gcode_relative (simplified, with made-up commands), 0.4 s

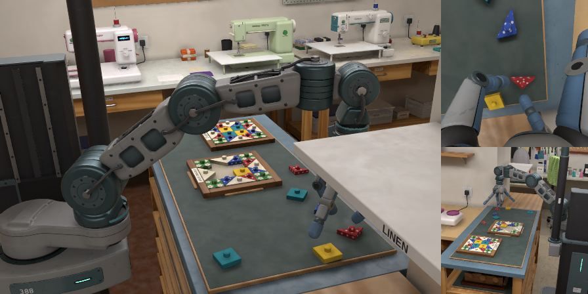R 291 622 67, 0 -1 -100, 82 57 -1, 31, tips 0 -25 157, 124 0 138, 0 25 157, -124 0 138. Base. Camera 991 192 547, -89 23 -39, 26 96 -4

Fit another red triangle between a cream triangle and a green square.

G91 G1 X3.6 Y2.3 Z-1.0 A-0.2 B0.1 C0.6 S31.4
